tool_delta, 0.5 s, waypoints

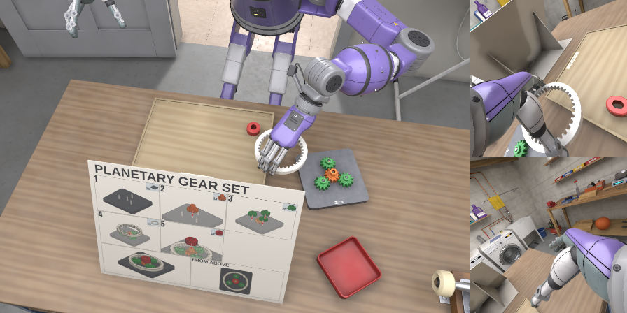R -332 630 752, 19 53 -83, -97 0 -23, 96, tips 15 -12 123, 21 106 124, 4 106 125, -13 107 122. L 115 828 527, -1 100 0, 66 0 75, 96, tips 16 25 116, 21 -119 117, 4 -119 119, -13 -114 118. Base. Camera 905, 0 85 52, 100 0 0

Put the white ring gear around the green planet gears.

R500500500500500500500 L381552514499500479500t496493502i499512505m501509503r501507502
